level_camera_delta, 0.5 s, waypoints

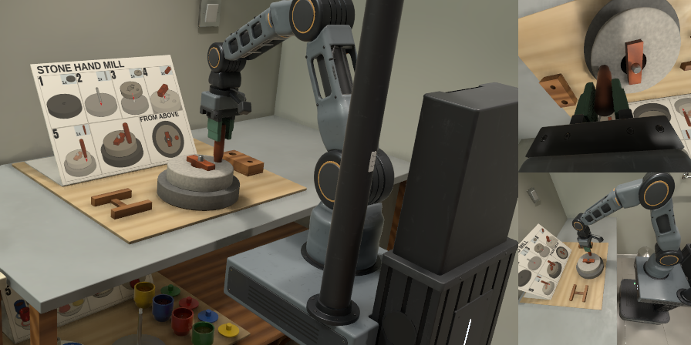R -47 469 1503, -1 100 0, -73 0 -69, 24. Base. Camera 625, 4 35 94, 99 -10 0

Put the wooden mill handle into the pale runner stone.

R500503500500500500512 B500500500
